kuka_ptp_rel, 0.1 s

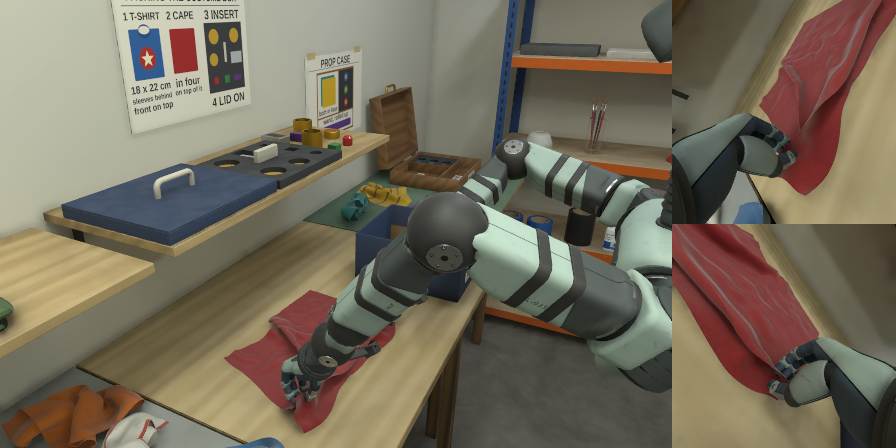R joints 106 20 48 99 41 26 -19, 559 -104 11, 2 1 -100, 100 6 2, 12, tips 13 30 103, 17 53 104, 3 55 104, -11 52 102. L joints 126 23 6 98 -5 2 -41, 567 237 43, -1 0 -100, -93 38 1, 0, tips 14 -37 102, 18 -49 104, 3 -49 104, -11 -45 102. Torso joints 689. Base. Camera 161 860 693, 45 -81 -39, -88 -48 0

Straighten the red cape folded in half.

R: PTP_REL {A1 -0.02, A2 -0.02, A3 0.00, A4 -0.06, A5 -0.02, A6 -0.04, A7 -0.03}
R: GRIP(21.9)
R: SET_thumb({thumb_x -0.1, thumb_y -2.2, thumb_z 1.2})
R: SET_index({index_x 1.0, index_y 1.3, index_z 0.2})
R: SET_ring({ring_x 0.0, ring_y 3.4, ring_z 0.0})
L: PTP_REL {A1 -0.04, A2 -0.01, A3 0.01, A4 -0.07, A5 0.00, A6 -0.04, A7 0.01}
